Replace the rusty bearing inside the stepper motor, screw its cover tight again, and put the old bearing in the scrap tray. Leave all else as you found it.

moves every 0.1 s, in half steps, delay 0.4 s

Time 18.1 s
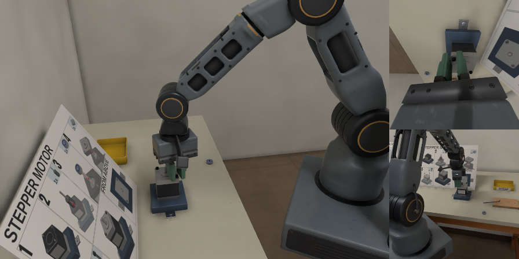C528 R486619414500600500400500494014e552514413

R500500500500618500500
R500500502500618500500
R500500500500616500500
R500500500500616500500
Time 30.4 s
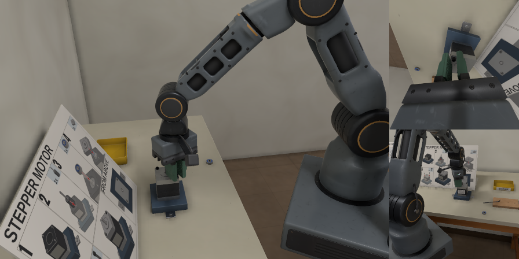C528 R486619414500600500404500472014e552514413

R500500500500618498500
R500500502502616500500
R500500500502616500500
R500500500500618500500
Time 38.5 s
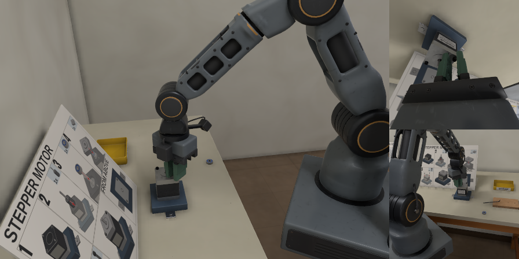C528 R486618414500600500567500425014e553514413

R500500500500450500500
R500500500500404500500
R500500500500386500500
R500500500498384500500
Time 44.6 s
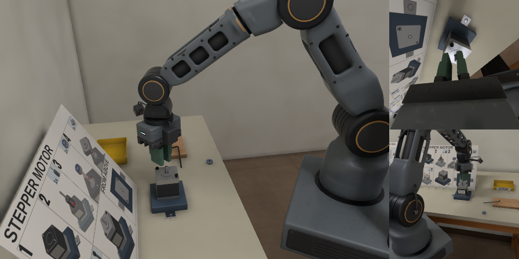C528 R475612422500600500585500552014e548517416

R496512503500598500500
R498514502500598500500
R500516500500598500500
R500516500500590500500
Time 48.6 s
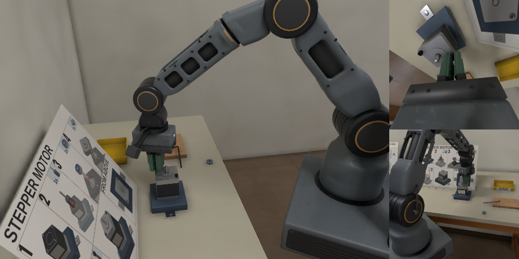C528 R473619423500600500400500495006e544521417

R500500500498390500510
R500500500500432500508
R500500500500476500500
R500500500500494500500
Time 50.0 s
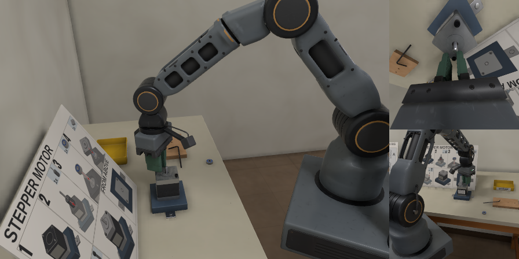C528 R473619423500600500446500416014e544521416

R500500500500616500500
R500500500500616500500
R500500500500616498500
R500500500500618498500
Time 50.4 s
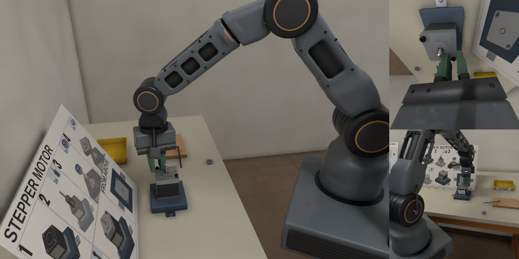C528 R473619423500600500400500490014e544521417

R500500500500618500500
R500500500500616500500
R500500500500616500500
R500500502500616498500
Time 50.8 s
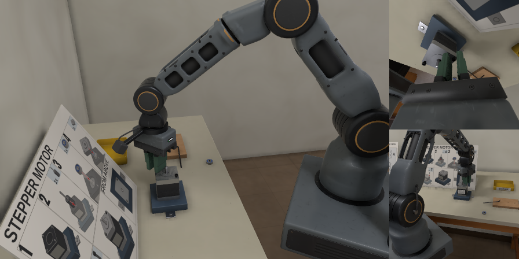C528 R473619423500600500430500571014e544521417

R502500500500618498500
R500500500500618500500
R500500500500616500500
R500500500500616500500
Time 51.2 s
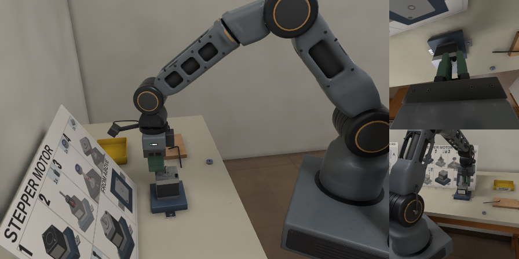C528 R473619423500600500512500599014e544521417

R500500500500618500500
R500500500500618500500
R500500500500616500500
R500500500500616500500
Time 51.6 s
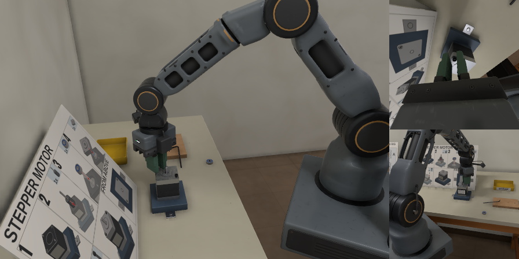C528 R473619423500600500591500542014e544521417

R500500500500618498500
R500500500500616498500
R500500500500616500500
R500500500502608500486
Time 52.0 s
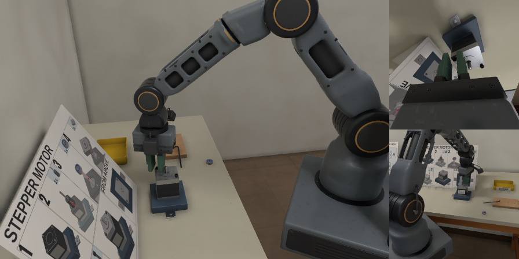C528 R473619423499600500594500465014e544521417

R500500500500566500500
R500500500500512500500
R500500502500450500500
R500500500500404500500
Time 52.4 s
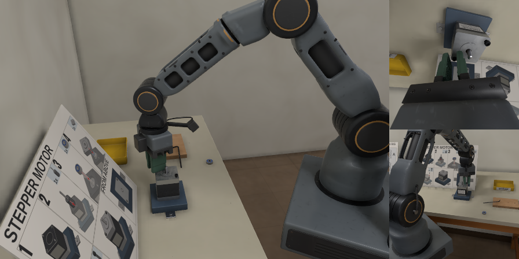C528 R473619423500600500532500405014e544521416

R500500500500388500500
R500500502500384500500
R500500502500384500500
R500500502500384500500
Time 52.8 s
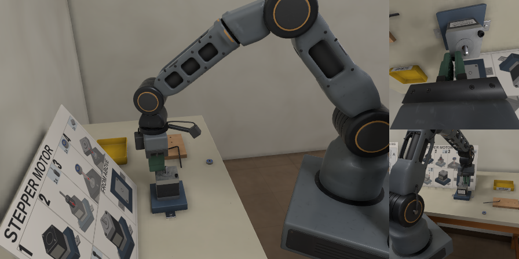C528 R473619423500600500540500408007e544521416

R500500502500384500500
R498500502500384500500
R498500502498384500500
R498500502498384500500
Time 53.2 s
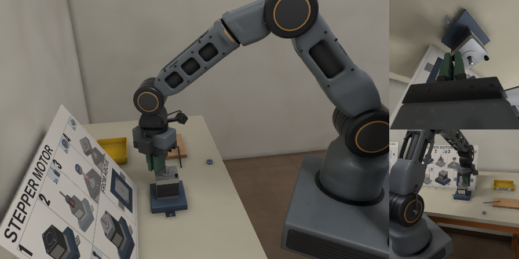C528 R473619423500600500596500473007e544521416

R498500502500384502500
R498500502500384502500
R498500500500384500500
R498500500500384500500
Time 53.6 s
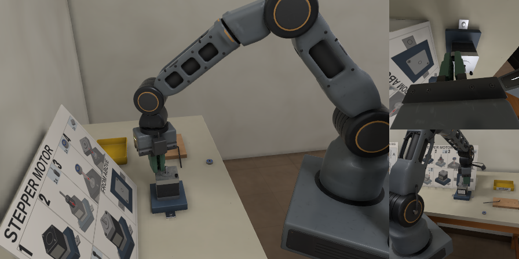C528 R473619423501600499581500558007e544521417

R498500500500384502500
R498500500500384502500
R498500500500384500500
R498500500500384500500
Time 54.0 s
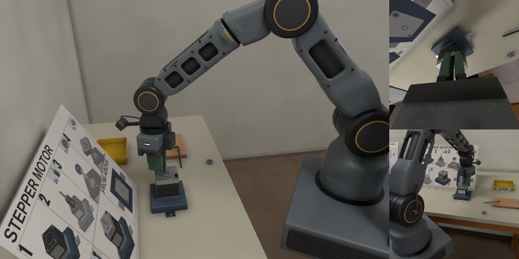C528 R474619423501600500494500600007e544521417

R498500500498384500500
R498500500498384500500
R498500500500384502500
R498500500500384502500
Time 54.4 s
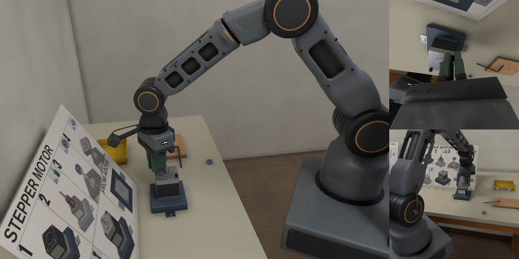C528 R473619423501600500426500567007e544521417

R498500500500384500500
R500500500500384500500
R500500500500384500500
R500500500498390500510
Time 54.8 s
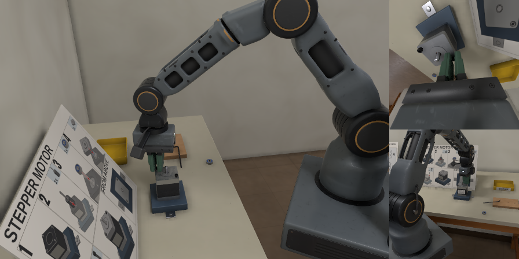C528 R473619423500600500401500484007e544521417

R500500500498430500507
R500500500500474500500
hold
hold
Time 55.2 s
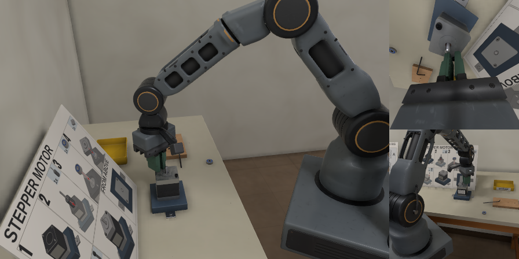C528 R473619423500600501450500413007e544521417

hold
hold
hold
hold
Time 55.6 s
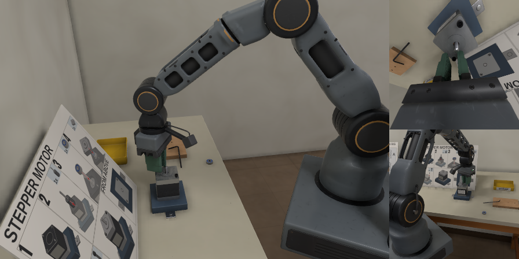C528 R473619423500600500470500405017e544521416

R500500500500550500500
R500500500500600500500
R500500500500616500500
R500500500500616500500
R500500500500616500500
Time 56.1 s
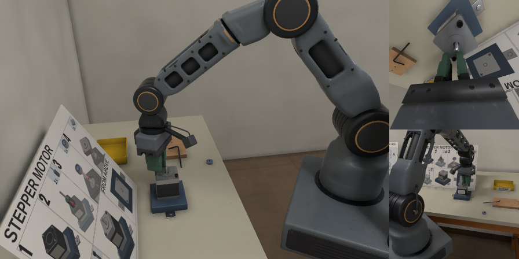C528 R473619423500600500465500406014e544521417

R500500500500618500500
R500500500500618500500
R500500500500616498500
R500498500500616498500
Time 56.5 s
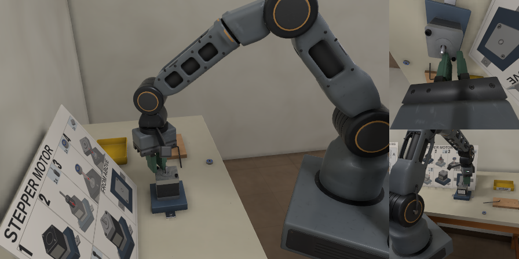C528 R473619423500600500405500468014e544521417

R500500500502618500500
R500500500502618500500
R500500500500616500500
R500500500500616500500
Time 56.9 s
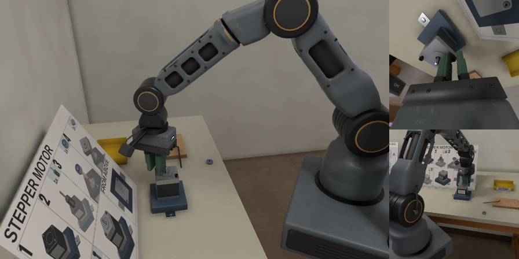C528 R473619423500600500422500563014e544521417

R500500500500618500500
R500500500500618500500
R500500500500616500500
R500500500500616500500
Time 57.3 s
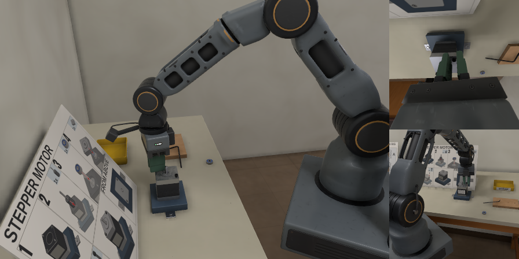C528 R473619423500600500490500599014e544521416

R500500500500616500500
R500500500500616500500
R500500500500618500500
R500500500500618500500
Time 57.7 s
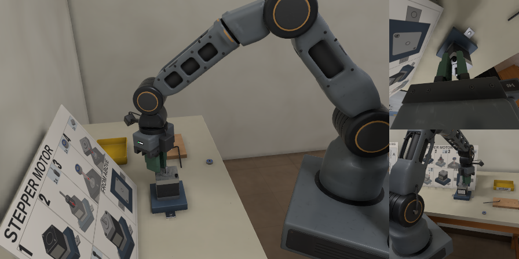C528 R473619423500600500572500570014e544521416

R500500502500616500500
R502500502500616500500
R502500500500618500500
R500500500500618500500
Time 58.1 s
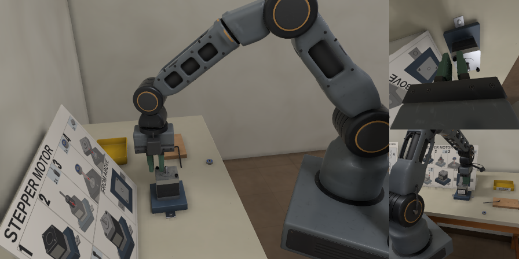C528 R473619423500600500599500487014e544521417

R498500500500608500486
R500500500500564500500
R500500500500510500500
R500498500500452500500
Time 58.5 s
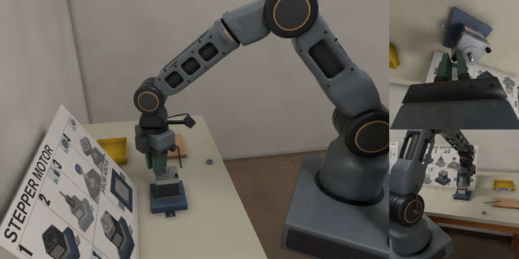C528 R473619423500600500551500414014e544521417

R500498500500406500500
R500498500500386500500
R500498500500384502500
R500498502500384502500
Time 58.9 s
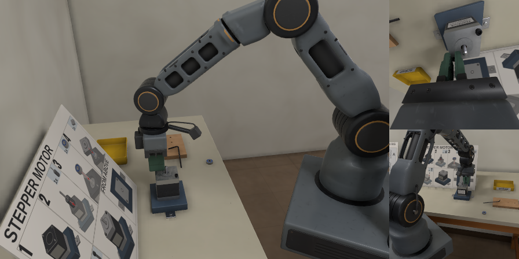C528 R473619423500600500522500402007e544521417

R500498502500382500500
R498498502500384500500
R498498502500384500500
R498498502500384500500
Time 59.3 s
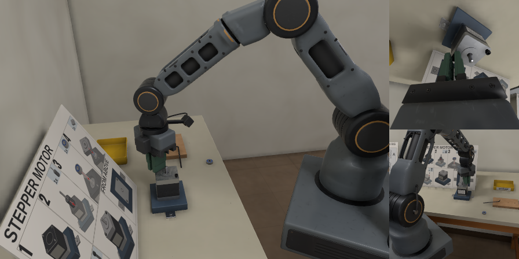C528 R473619423500600500588500453007e544521417

R498498502500384502500
R498498500500384502500
R498498500500384500500
R498498500500384500500
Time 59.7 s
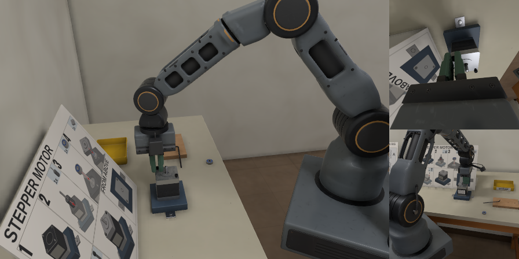C528 R473619423500600500592500539007e544521417

R498498500500384502500
R498498500500384502500
R498498500500384500500
R498498500500384500500
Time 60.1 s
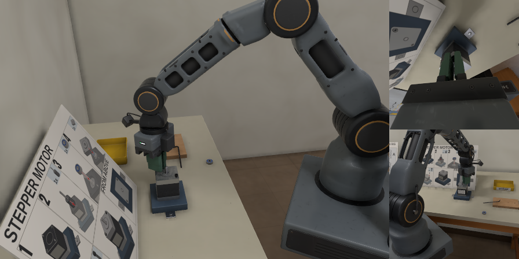C528 R473619423501600500527500596007e544521417

R498498500498384500500
R498498500498384500500
R498498500500384502500
R498498500500384502500
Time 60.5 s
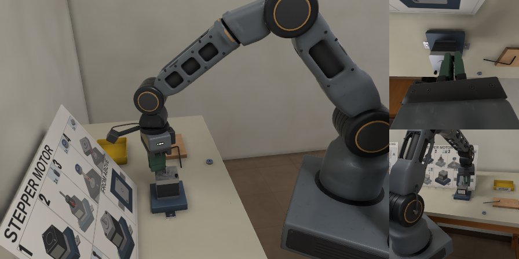C528 R473619423501600500442500582007e544521416

R498498500500382502500
R498498500500382500500
R500498500500384500500
R500498500498384500500
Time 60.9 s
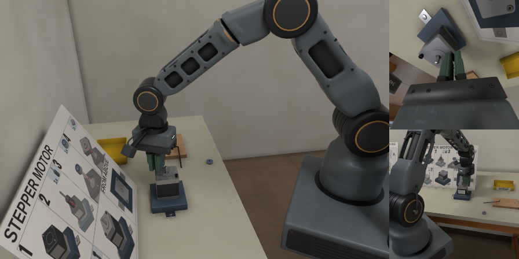C528 R473619423500600500400500495007e544521417

R500498500498392500510
R500498500500432502508
R500500500500474502500
R500500500
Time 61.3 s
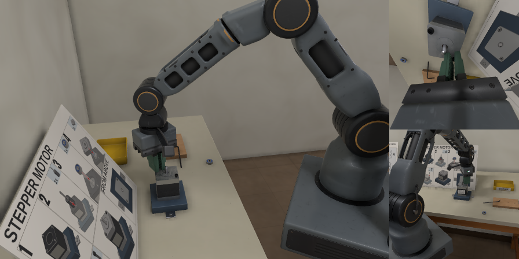C528 R473619423500600501433501426007e544521416

hold
hold
hold
hold
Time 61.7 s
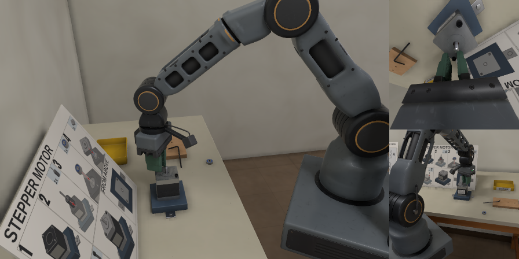C528 R473619423500600500470500404014e544521416

hold
R500500500500550500500
R500500500500600500500
R500500500500616500500
R500500500500616498500
R500500500500616498500
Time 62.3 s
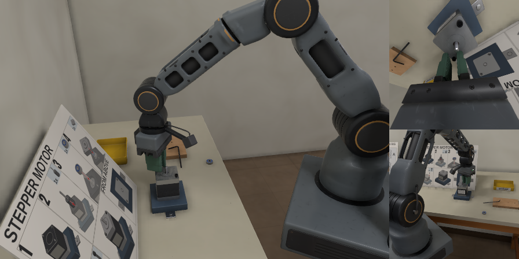C528 R473619423500600500465500406015e544521416

R500500500500618500500
R502500500500618500500
R502500500500616500500
R500500500500616500500
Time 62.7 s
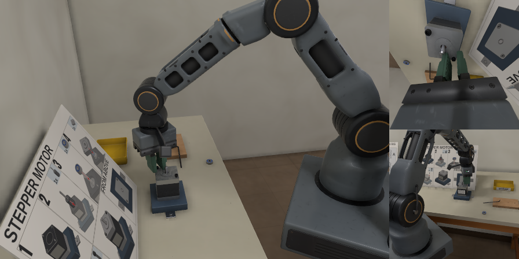C528 R473619423500600500402500478015e544521417

R500500500500618500500
R500500500500618498500
R500498500500616498500
R500500500500616500500
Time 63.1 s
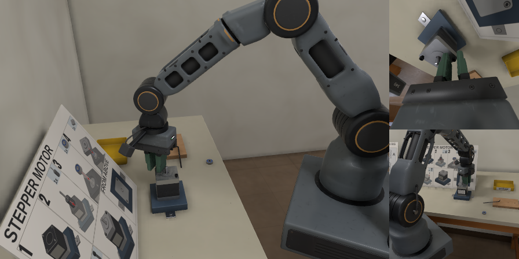C528 R473619423500600500416500554015e544521417

R500500500500616500500
R500500500500616500500
R500500502500618500500
R500500500500618500500
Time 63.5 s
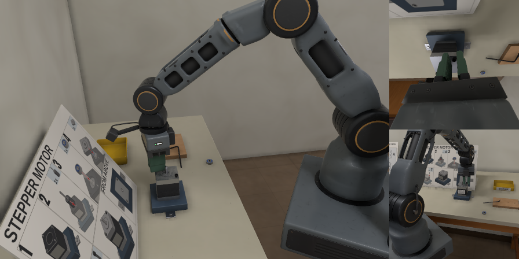C528 R473619423500600500490500600015e544521417

R500500500500616498500
R500500500500616498500
R500500500500618500500
R500500500500618500500
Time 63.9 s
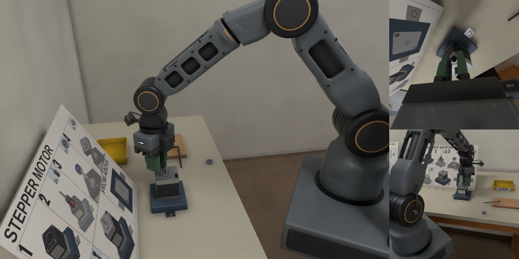C528 R473619423500600500579500561015e544521417

R500498500500616500500
R500500500502616500500
R500500500502618500500
R500500500500618500500
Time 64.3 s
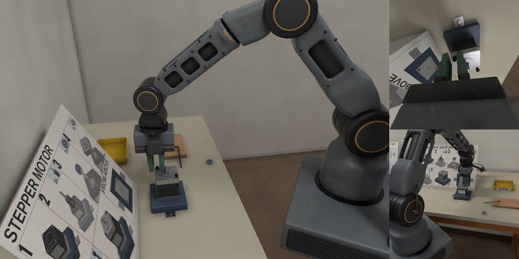C528 R473619423500600500599500487015e544521417

R500500500500608500485
R500500500500564500500
R500500500500510500500
R500500500500452500500
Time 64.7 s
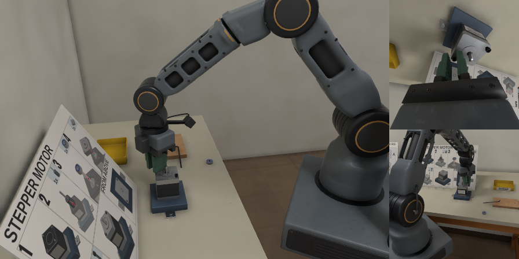C528 R473619423500600500541500409015e544521416

R500500500500406500500
R500500500500386500500
R500500502500384500500
R500500502500384500500
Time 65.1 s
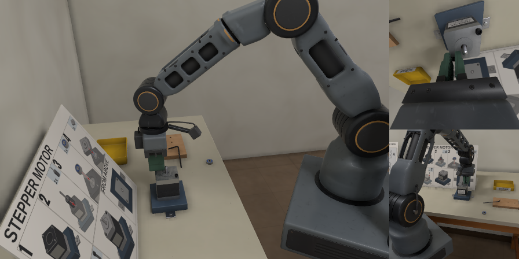C528 R473619423500600500530500405007e544521416

R500500502500384500500
R500500502498384500500
R498500502498384500500
R498500502500384500500
